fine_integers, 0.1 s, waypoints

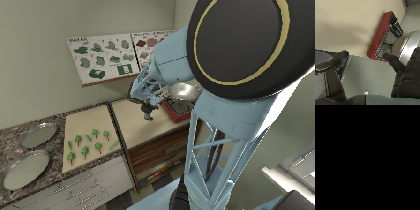R 558 -94 201, 32 -50 -81, 33 -74 58, 99, tips 0 -67 176, 30 124 157, 0 56 178, -30 125 157. Camera 17 165 724, 70 -35 -63, -45 -89 0
55756,-9382,20126,24709,5645,2795,9934,0,-6654,17557,3034,12435,15737,0,5609,17777,-3035,12454,15673

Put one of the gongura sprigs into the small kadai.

55749,-5583,18833,25345,5370,2708,8180,0,-5812,17563,3034,12468,15715,0,4514,17535,-3034,12453,15735
